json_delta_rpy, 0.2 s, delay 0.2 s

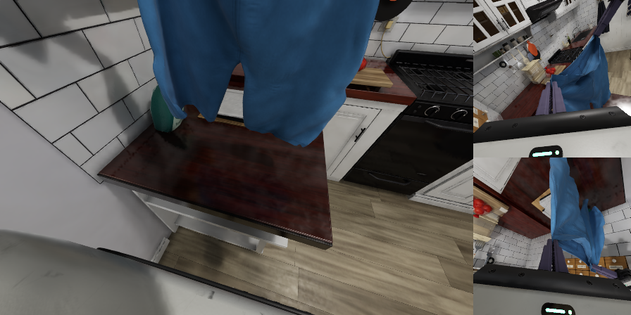R 548 -82 1450, 58 48 -67, -63 77 1, 3. L 577 255 1459, 67 -67 -30, -74 -59 -33, 3. Base. Head 14 49. Camera 146 19 1324, 64 16 -75, 25 -97 0

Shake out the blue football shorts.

{"right": {"grip": 0.03}, "left": {"grip": 0.00}}
